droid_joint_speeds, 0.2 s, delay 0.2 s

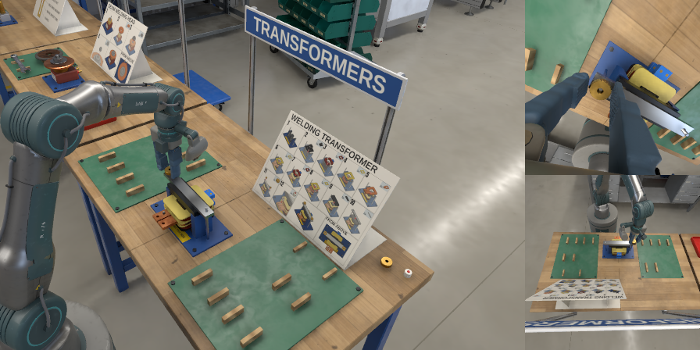R joints -28 21 93 0 66 -169, 509 256 132, -1 0 -100, 30 -95 0, 38. Torso joints 35. Base. Camera 124 -666 929, 48 61 -63, 81 -59 4

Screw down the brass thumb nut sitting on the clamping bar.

[-0.05, -0.03, 0.04, -0.05, 0.01, 1.47, 0.72, 0.000, 0.000, 0.000, 0.00]
